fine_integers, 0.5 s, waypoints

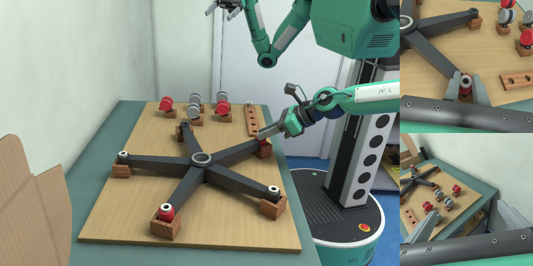R 487 -301 342, 75 49 -46, 57 -82 6, 110. L 512 294 90, 66 -45 -60, -56 -83 0, 21. Base. Camera 883 1048 537, -20 -85 -48, -97 23 1
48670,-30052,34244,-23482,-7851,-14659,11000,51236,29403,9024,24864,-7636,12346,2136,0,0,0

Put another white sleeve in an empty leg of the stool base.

48683,-30047,34267,-23484,-7865,-14679,11000,51239,29398,9026,24969,-7583,12089,3337,-57,9,2
